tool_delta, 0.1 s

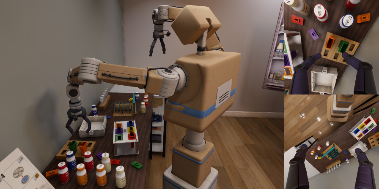R 103 170 1256, -2 100 1, -67 0 -75, 126, tips 0 -74 146, 0 74 147. L -337 530 862, 1 100 3, -96 2 -27, 56, tips 0 36 146, 0 -36 147. Base. Camera 683, 0 35 94, 100 1 0

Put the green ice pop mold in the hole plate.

R500500500i500500500 L497530513499501519501t500500500i500500500 B500500500
